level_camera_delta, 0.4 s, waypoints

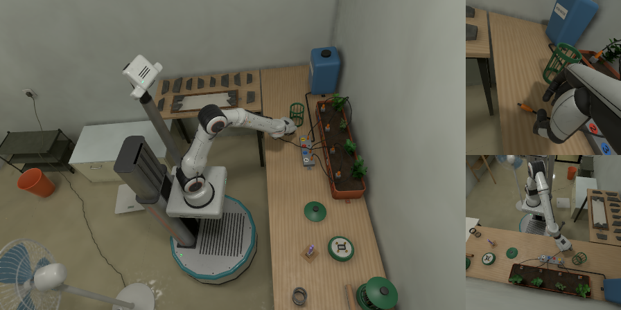R 95 1355 1078, -17 97 16, 66 -1 75, 9, tips 24 45 154, 25 89 157, 9 62 105, -14 57 94, -30 55 84. Base. Camera 1402, -12 81 57, 99 14 0

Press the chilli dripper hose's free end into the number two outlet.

R499505502500501501500t499500500i500499499m500500500r500500500l500500500 B500500500
